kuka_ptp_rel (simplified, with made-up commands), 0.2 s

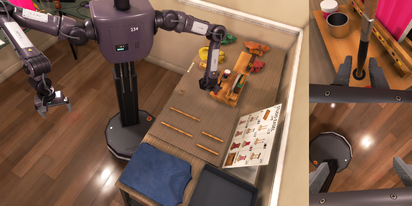R joints 12 118 -19 129 -68 17 125, 321 -400 1158, 0 0 -100, 0 -100 0, 110. L joints 27 73 -91 83 -54 -59 35, 166 640 864, -19 80 -57, 97 23 0, 28. Torso joints 899. Base. Camera 999 -154 2000, -57 21 -80, 30 95 3

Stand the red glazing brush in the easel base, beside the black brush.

L: PTP_REL {A1 -0.21, A2 0.58, A3 2.02, A4 3.66, A5 -6.10, A6 -1.83, A7 4.96}
